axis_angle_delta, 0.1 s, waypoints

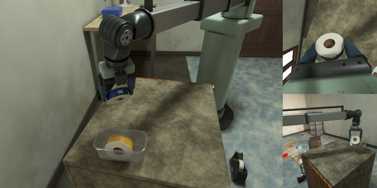R 199 -1051 153, -23 6 -97, 28 96 0, 83. Camera 640 -1311 484, -64 53 -55, 64 76 -2

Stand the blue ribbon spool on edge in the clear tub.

position: 1.5 -0.9 0.2; rotation: -0.22 -0.75 -0.62 5.9; gripper: 6.9
